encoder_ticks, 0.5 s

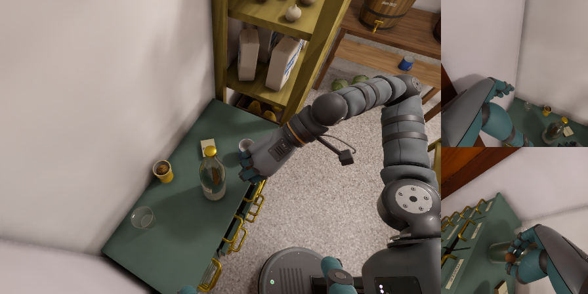R joints 67 107 -42 133 105 -57 -26, 356 -292 1136, 39 -23 -89, 63 77 8, 15, tips 15 32 124, 23 63 125, 6 62 124, -10 41 63, -21 39 57. L joints 169 15 -118 73 -42 66 -99, 391 -51 1444, 16 -63 -76, -97 -23 -2, 96, tips 15 12 123, 21 -106 124, 4 -106 125, -13 -107 122, -28 -104 102. Torso joints 759. Camera 422 -57 1654, 2 -50 -87, -100 -1 -1
2813,3266,1573,3557,3245,1402,1751,15,15,32,124,23,63,125,6,62,124,-10,41,63,-21,39,57,3974,2224,708,2878,1573,2801,920,96,15,12,123,21,-106,124,4,-106,125,-13,-107,122,-28,-104,102,759

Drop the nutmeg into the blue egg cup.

2843,3361,1390,3410,3347,1456,1507,13,15,34,123,24,61,125,6,62,124,-10,41,63,-21,39,57,3973,2223,708,2878,1572,2802,920,96,15,12,123,21,-106,124,4,-106,125,-13,-107,122,-28,-104,102,758
